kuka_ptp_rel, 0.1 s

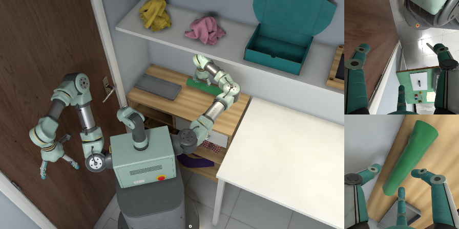R joints 98 56 -93 82 -134 107 31, 577 -450 97, 20 -16 -97, -75 61 -26, 66, tips 0 -58 147, 28 16 147, -28 16 147. L joints 141 -1 33 129 -9 104 61, 16 369 345, 3 6 -100, -37 -93 -7, 142, tips 0 82 147, 71 -41 147, -71 -41 147. Torso joints 250. Base. Camera -791 -39 1579, 61 -9 -79, -20 -98 -5

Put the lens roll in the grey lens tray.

R: GRIP(67.7)
